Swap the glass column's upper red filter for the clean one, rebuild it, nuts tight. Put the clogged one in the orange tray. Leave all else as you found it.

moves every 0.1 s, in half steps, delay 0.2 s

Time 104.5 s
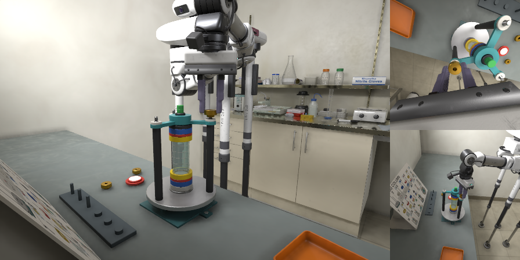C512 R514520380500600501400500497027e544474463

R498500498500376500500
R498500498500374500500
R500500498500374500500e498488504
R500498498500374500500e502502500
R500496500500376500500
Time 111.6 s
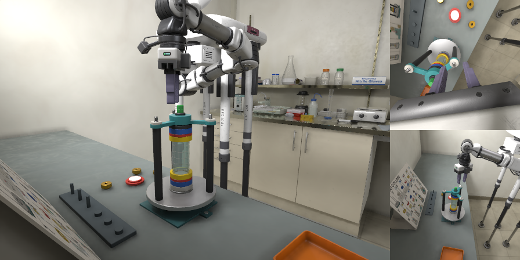C512 R490520400500600500518500598036e549481465

R500516500
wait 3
R500500500500500500478
hold
R500500500
hold
hold
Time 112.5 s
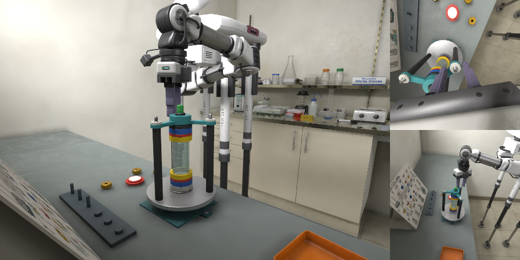C512 R490524400500600500521500598036e550483465

hold
hold
R500500500500500500492
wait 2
R500486500
R500468502
R495448508
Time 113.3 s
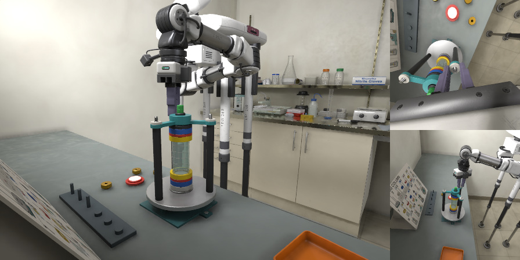C512 R490524400500600500521500598022e550483465

R486438517
R466452541
R446474568
R430498586
R423514596
